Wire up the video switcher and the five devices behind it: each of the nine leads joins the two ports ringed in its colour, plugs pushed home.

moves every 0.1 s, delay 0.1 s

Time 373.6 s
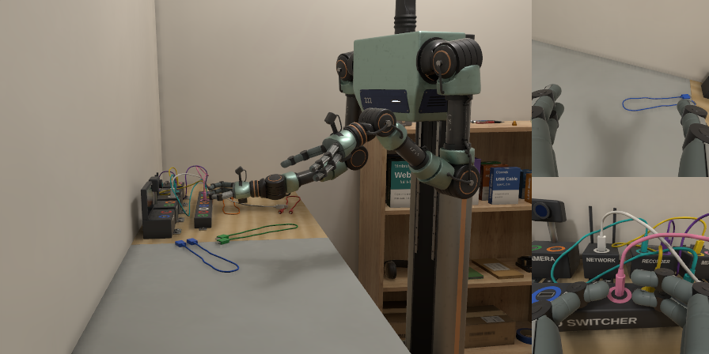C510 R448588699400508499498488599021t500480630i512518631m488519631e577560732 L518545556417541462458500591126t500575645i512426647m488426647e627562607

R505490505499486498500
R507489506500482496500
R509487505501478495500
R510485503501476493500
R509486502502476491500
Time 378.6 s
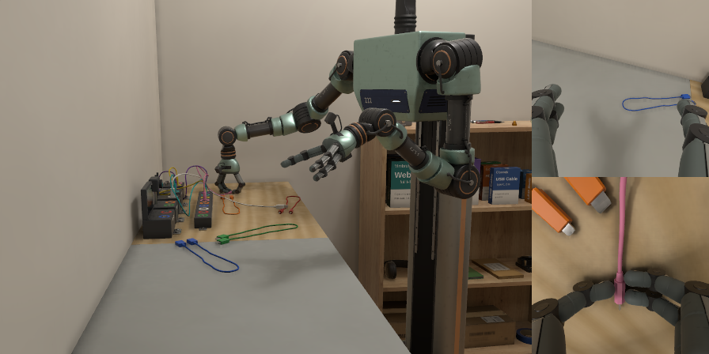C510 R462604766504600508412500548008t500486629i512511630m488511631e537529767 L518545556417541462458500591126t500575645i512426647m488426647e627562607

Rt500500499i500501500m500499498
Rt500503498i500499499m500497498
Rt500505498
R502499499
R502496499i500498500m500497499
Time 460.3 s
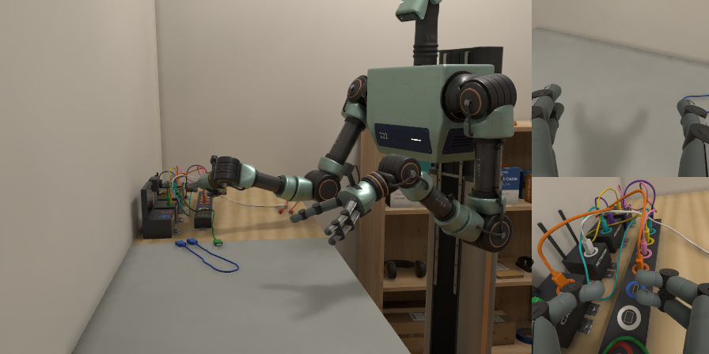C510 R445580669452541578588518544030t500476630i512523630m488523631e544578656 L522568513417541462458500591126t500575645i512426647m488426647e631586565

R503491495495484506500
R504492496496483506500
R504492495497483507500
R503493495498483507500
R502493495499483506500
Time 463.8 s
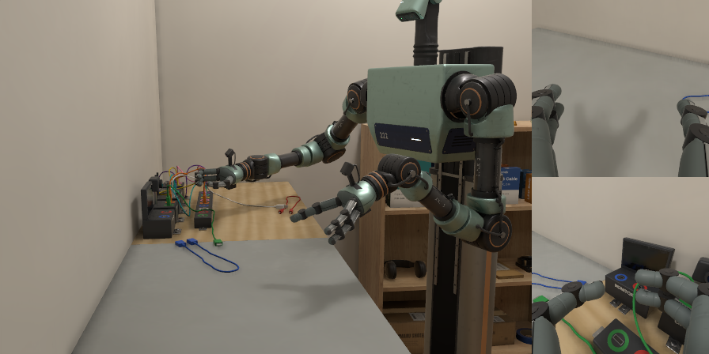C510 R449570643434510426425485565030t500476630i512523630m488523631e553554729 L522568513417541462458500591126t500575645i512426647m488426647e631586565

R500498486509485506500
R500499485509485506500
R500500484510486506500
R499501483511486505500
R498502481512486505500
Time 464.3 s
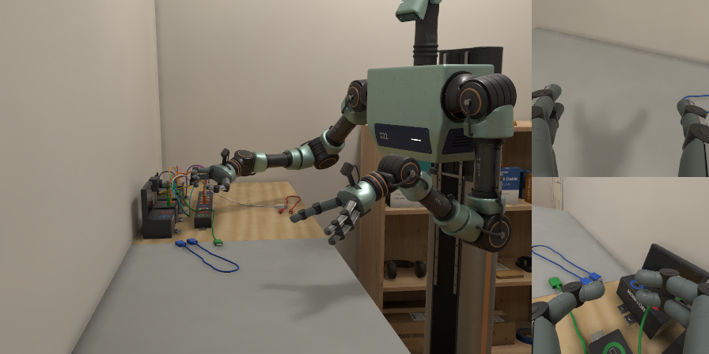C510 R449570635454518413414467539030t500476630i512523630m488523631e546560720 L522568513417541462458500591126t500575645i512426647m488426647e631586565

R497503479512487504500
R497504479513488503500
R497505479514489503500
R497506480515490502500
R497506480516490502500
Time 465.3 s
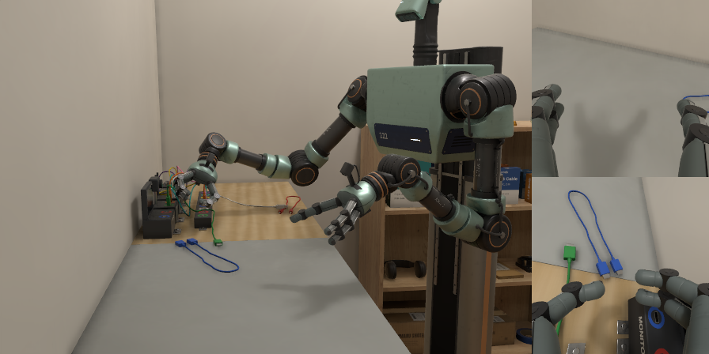C510 R445578615485561422412456482030t500476630i512523630m488523631e525565683 L522568513417541462458500591126t500575645i512426647m488426647e631586565

R498508485518495499500
R499508486519495498500
R499508487518496499500
R499508488518497499500
R499510489518498499500
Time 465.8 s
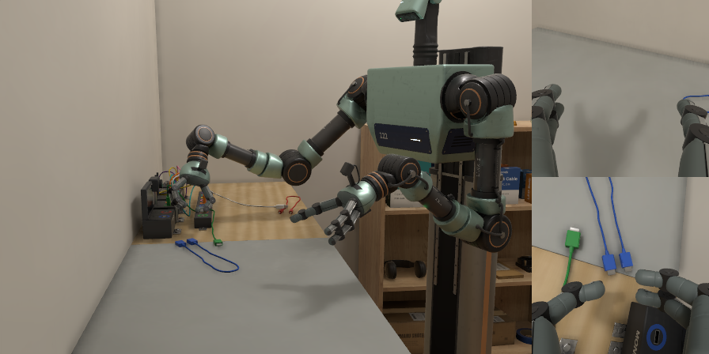C510 R443584608493583445414467462030t500476630i512523630m488523631e518561664 L522568513417541462458500591126t500575645i512426647m488426647e631586565

R499510489519498499500
R500510490519498499500
R500510491519498500500
R501511492519498500500 L501499500
R502510493518498501500
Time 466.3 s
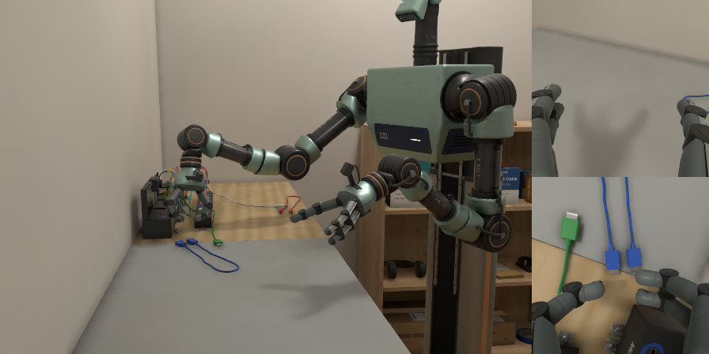C510 R443590603496597475415484450030t500476630i512523630m488523631e516553646 L522569513417541462458500591126t500575645i512426647m488426647e631586565

R503509494518498501500
R503508496516498502500
R503506497514498502500
R502503499509498501500
R502501500504499501500
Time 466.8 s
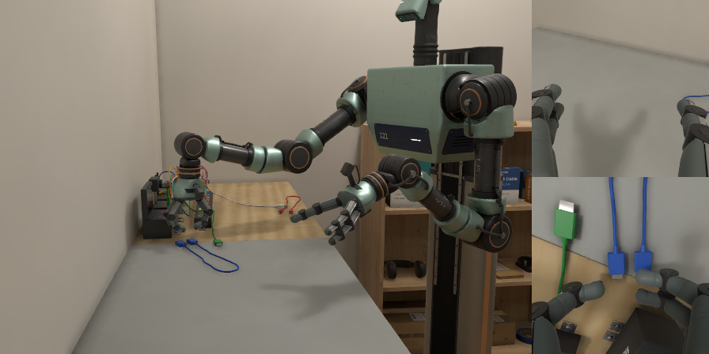C510 R444595601495600503417498444030t500476630i512523630m488523631e517547636 L522568513417541462458500591126t500575645i512426647m488426647e631586565

hold
hold
hold
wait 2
R500499501
hold
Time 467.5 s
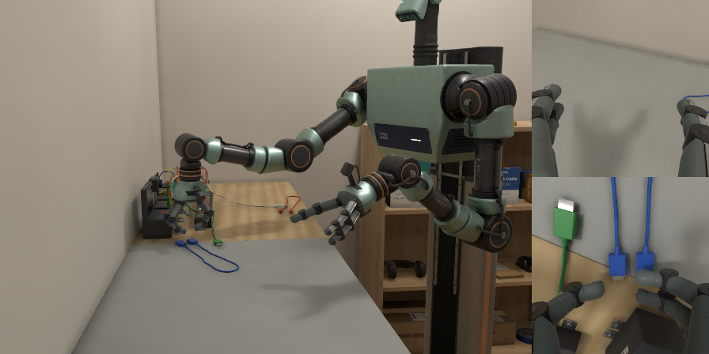C510 R444595601494600505417498444030t500476630i512523630m488523631e517548635 L522568513417541462458500591126t500575645i512426647m488426647e631586565

hold
R501499501
hold
R501500501501500500500
R502500500503500500500
R502500499504499500500
R502500499
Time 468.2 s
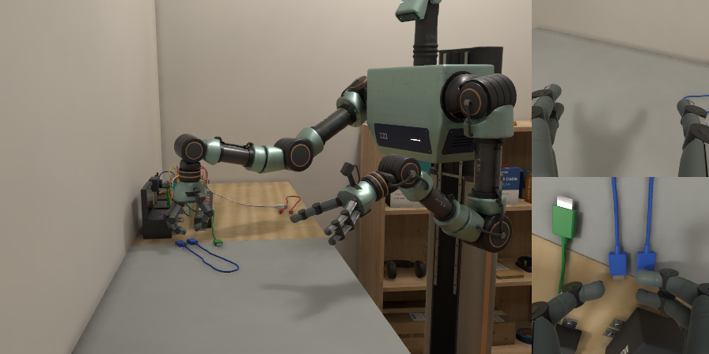C510 R444596601495600508418500443030t500476630i512523630m488523631e517547634 L522568513417541462458500591126t500575645i512426647m488426647e631586565

hold
hold
hold
R508505496500502501500
R513511492500504501500
R512512493500504500500
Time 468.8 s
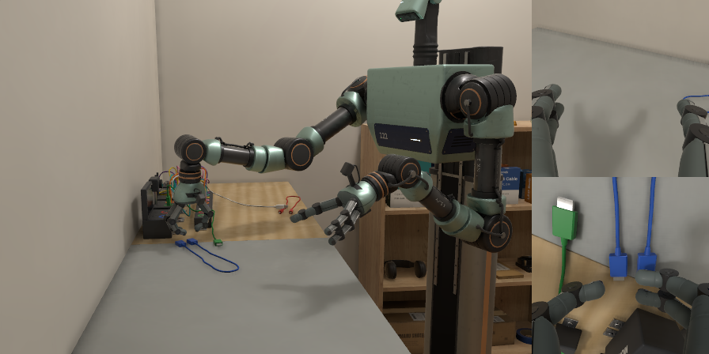C510 R446598600494599509417500445030t500476630i512523630m488523631e519549633 L522568513417541462458500591126t500575645i512426647m488426647e631586565

R505507498
R501505501
hold
R504501503499503501500
R508502505500507501500
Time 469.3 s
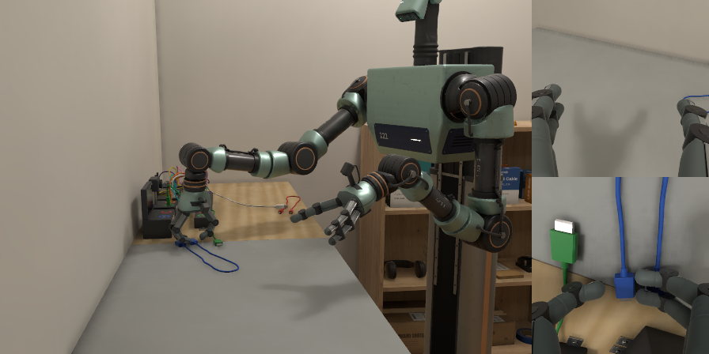C510 R447601599494599509415500447030t500476630i512523630m488523631e521551633 L522568513417541462458500591126t500575645i512426647m488426647e631586565

R511503506500509500500
R510502506500509500500
R510504506500509500500
R509505505500508500500
R506505503
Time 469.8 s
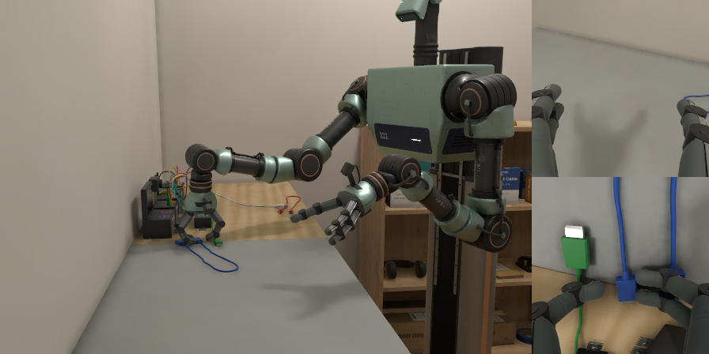C510 R452603602494599509408498461030t500476630i512523630m488523630e525556635 L522568513417541462458500591126t500575645i512426647m488426647e631586565

R502504501
R499503500500499499500i500501501
hold
R500501501i500502502
R501501501
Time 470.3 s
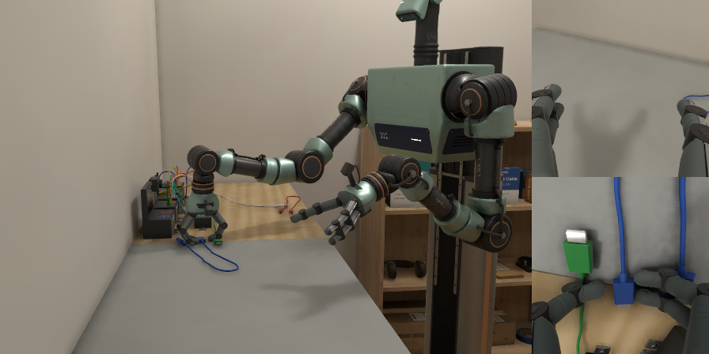C510 R453604602495599509407499463030t500476629i512521629m488523630e524556635 L522568513417541462458500591126t500575645i512426647m488426647e631586565

Ri500503502
hold
hold
Ri500504502
Rt500504500i500498502m500496500
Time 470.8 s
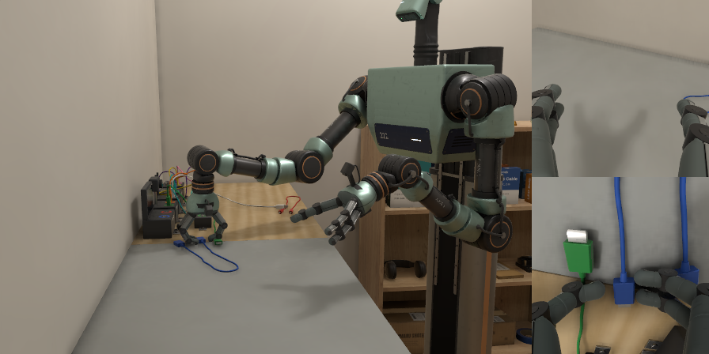C510 R453603602495599509407499463030t500476629i512522630m488523630e525556635 L522568513417541462458500591126t500575645i512426647m488426647e631586565

Rt500505500i500496501m500495500
Rm500495500
Rt500503500i500496500m500495500
Rt500503500i500496501m500495500
Ri500496501m500495500
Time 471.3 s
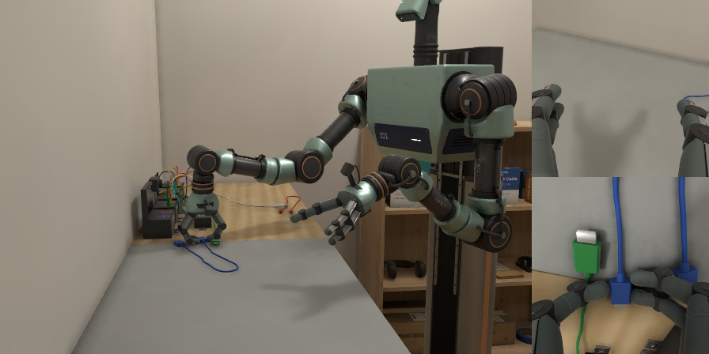C510 R453604602495599509407499463019t500481629i512517630m488517631e525556635 L522568513417541462458500591126t500575645i512426647m488426647e631586565

Rt500498500i500496501m500500501
Rt500500499i500500501m500499500
Rt500503499i500499500m500497499
Rt500506498i500497499m500495498
hold
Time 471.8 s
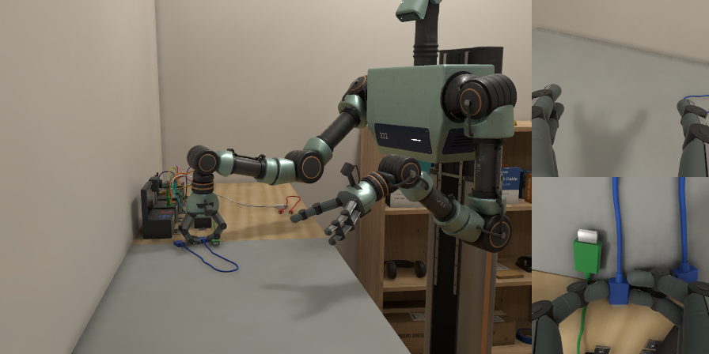C510 R453603602495599509407499463017t500481629i512515630m488515631e525556635 L522568513417541462458500591126t500575645i512426647m488426647e631586565

R501498501
R501495501
R501491501
R501489500t500505498
R501491500
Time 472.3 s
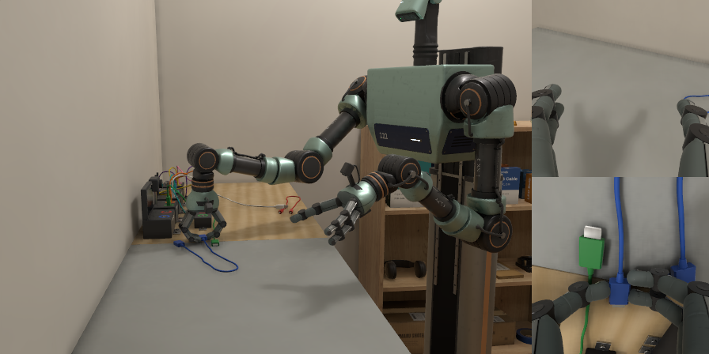C510 R453601602495599509407499463016t500482629i512515630m488515631e524556635 L522568513417541462458500591126t500575645i512426647m488426647e631586565

hold
hold
hold
R500495501497501500500t500509495i500492496m500491495
R500491503493502502500t500516490i500487493m500486492
R500487506489503503500t500518489i500486492m500483491
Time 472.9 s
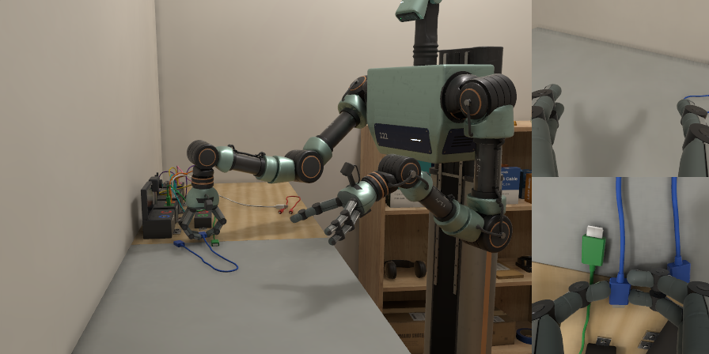C510 R452599602495600506407498463013t500483629i512512629m488515630e525557636 L522568513417541462458500591126t500575645i512426647m488426647e631586565

R500483508485504505500t500515491i500490495m500486493
R500478511480504508500t500516491i500490495m500485493
R501477515476504511500
R501476519472504514500
R501476522471505515500t500518488i500487493m500482491
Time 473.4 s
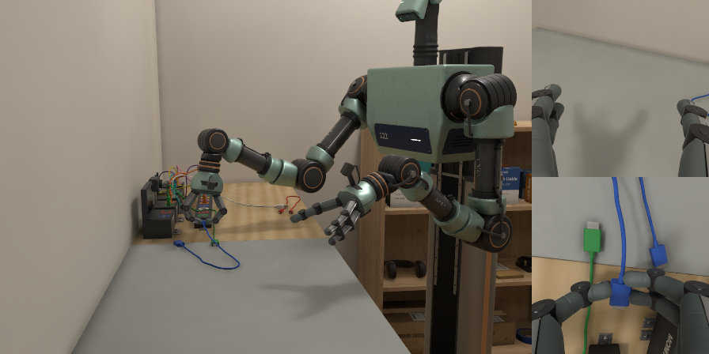C510 R452589606480594474407473475012t500484629i512511629m488515631e530570655 L522569513417541462458500591126t500575645i512426647m488426647e631586564

R501479522472505515500t500520487i500486492m500481490
R501482521473505514500t500521486i500485492m500480489
R502486519474505512500
R502490517476505510500
R501494512480504507500
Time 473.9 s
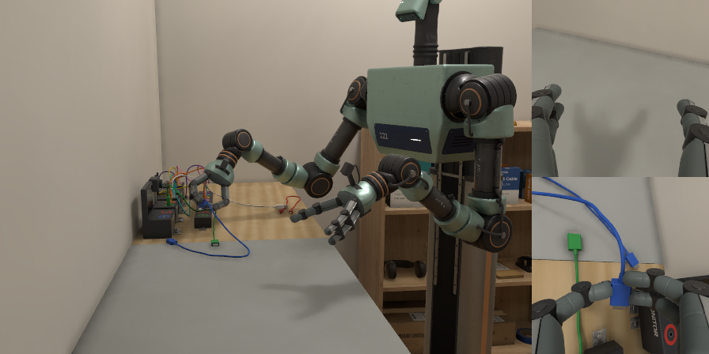C510 R452579616456564438416445503011t500484629i512511629m488515631e542574692 L522568513417541462458500591126t500575645i512426647m488426647e631586564

R500496509483504505500
R500498506487504504500t500518488i500487493m500482491
R501499504492503503500t500515490i500489494m500484492
R501499502
R501498500498500501500
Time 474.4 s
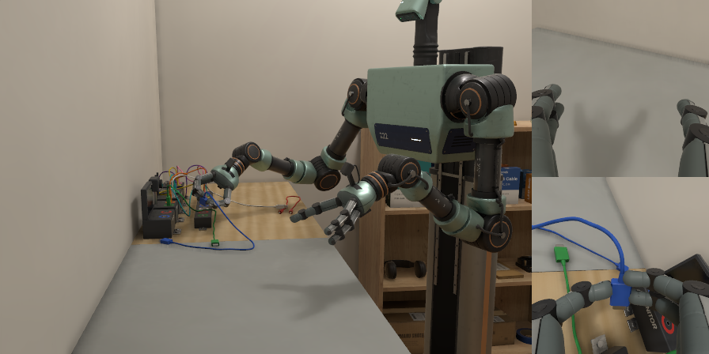C510 R452578620447545428421442522011t500484629i512511629m488515631e547573703 L522568513417541462458500591126t500575645i512426647m488426647e631586564

hold
R501500500500500500500
hold
R501499500
R501498500
R501494500e499496499 L501495500e500495500
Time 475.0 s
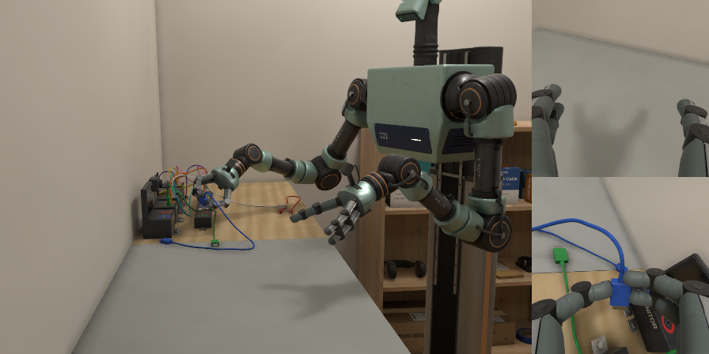C510 R451578620447544427421442522011t500484629i512511629m488515631e548573703 L522568513417541462458500591126t500575645i512426647m488426647e631586565

R501487500e499488499 L501487500e500488500
R501479500e499481499 L501479500e499481499
R501473500e498478500 L501474500e497479499
R501471500e497477500 L501472500e496478498
R501476500e499478500 L501476500e499479499
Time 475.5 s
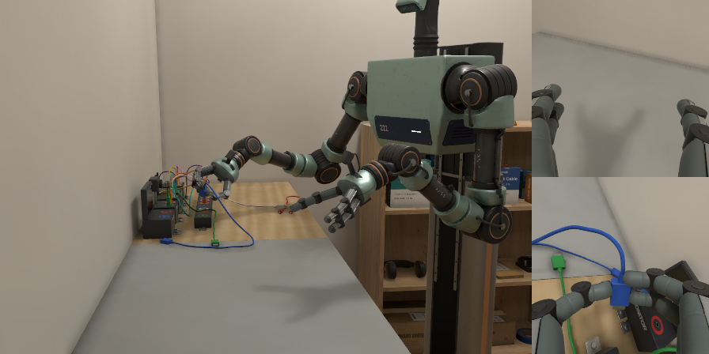C510 R451569620447544427421442522011t500484629i512511629m488515631e547563704 L522559513417541462458500591126t500575645i512426647m488426647e630577564

R501478500e500479499 L501478500e500479499
R502479500e500480499 L502479500e500479500
R502479500e500480499 L502479500e500479500
R501480500e500480499 L501480500e500479500
R501483500e501481498 L501483500e502479501
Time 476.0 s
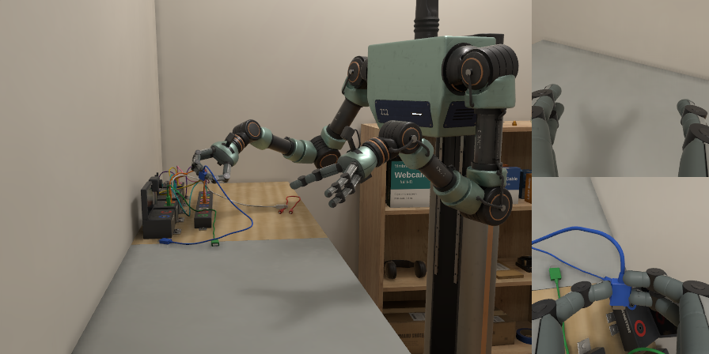C510 R452557620447544427421442522011t500484629i512511629m488515631e547552704 L522548513417541462458500591126t500575645i512426647m488426647e630566564

R501490500e502487498 L501491500e503485501
hold
hold
hold
hold
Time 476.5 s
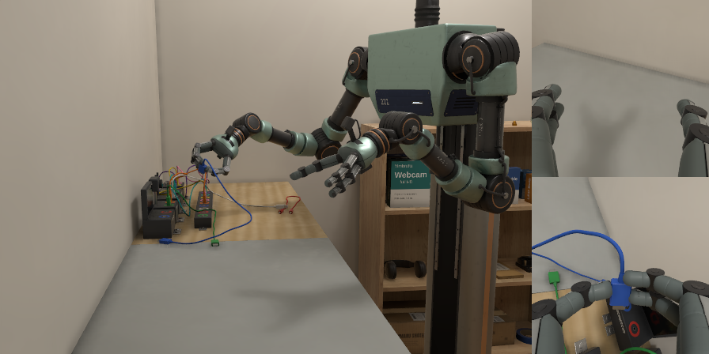C510 R451554620447544427421442522011t500484629i512511629m488515631e548549703 L522545513417541462458500591126t500575645i512426647m488426647e631562565

hold
hold
B498494500
B493481499
L501498502 B488466499
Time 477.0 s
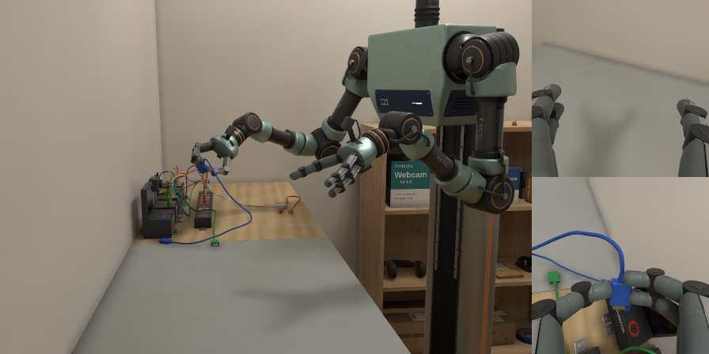C510 R451554622447544428422442522011t500484629i512511629m488515631e547549706 L521545515417542462458499591126t500575645i512426647m488426647e631562568

B485456499
B485455499
B488464499
B493480499
hold
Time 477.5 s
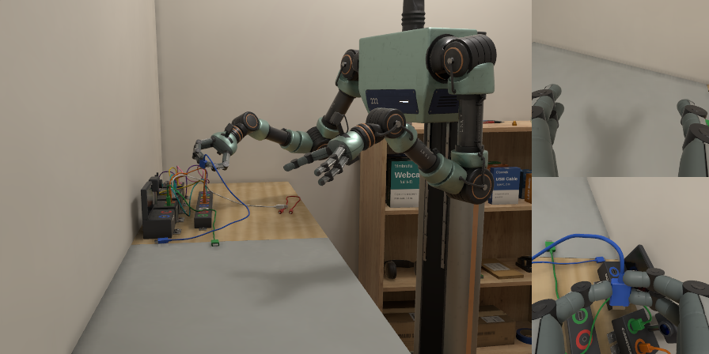C510 R449554646447544427421442523011t500484629i512511629m488515631e546549727 L518544540417541462458501591126t500575645i512426647m488426647e629562588

hold
hold
hold
hold
hold
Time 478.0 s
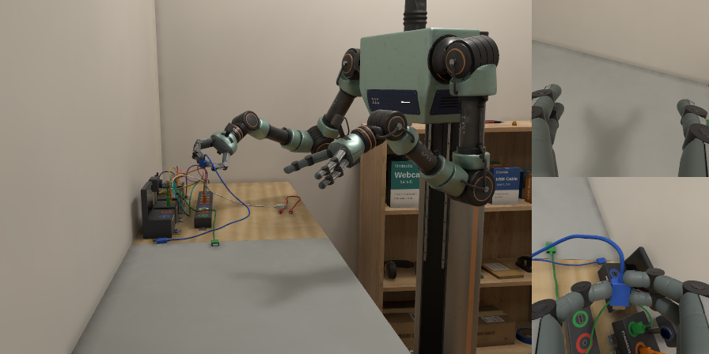C510 R449554643447544428422442522011t500484629i512511629m488515631e546549726 L519545536417541462458500591126t500575645i512426647m488426647e629562587

hold
hold
hold
hold
hold
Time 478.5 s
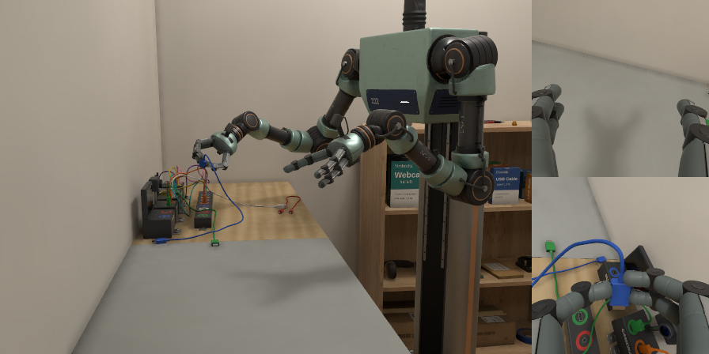C510 R449554643447544428422442522011t500484629i512511629m488515631e546549726 L519545537417541462458500591126t500575645i512426647m488426647e629562587

hold
hold
hold
hold
hold
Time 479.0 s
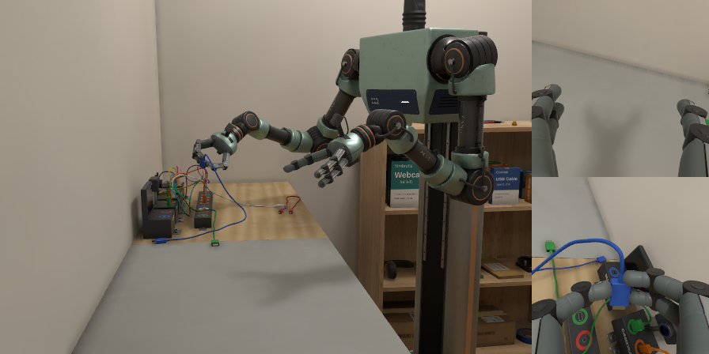C510 R449554644447544428422442522011t500484629i512511629m488515631e546549726 L519545537417541462458500591126t500575645i512426647m488426647e629562587

hold
hold
R502500502497500501500
R504502504493501502500
R507508511489503502500
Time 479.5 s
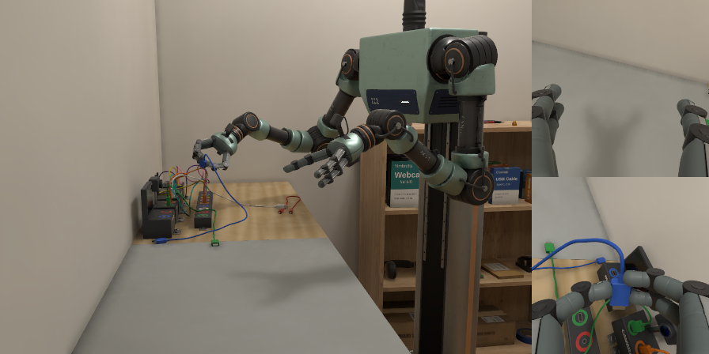C510 R450555644446540426422442525011t500484629i512511629m488515631e547548729 L519545537417541462458500591126t500575645i512426647m488426647e629562587

R509512519486506501500
R513520531484511499500
R514525541482516498500
R512527547482521497500t500517490m500483492
R508525547482525496500t500518489i500488493m500482491
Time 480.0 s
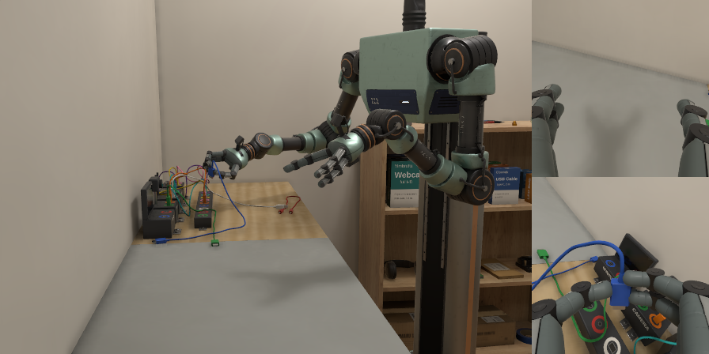C510 R455565662430520431431456557011t500484629i512511629m488515631e563543743 L519545537417541462458500591126t500575645i512426647m488426647e629562587

R502520537483525496500t500519487i500486492m500481489
R496516528485524497500t500521485i500484491m500479488
R490515521486525497500i500485491m500480488
R485519516486528497500t500518488i500488493m500482490
R482521509488528498500t500517489m500483491
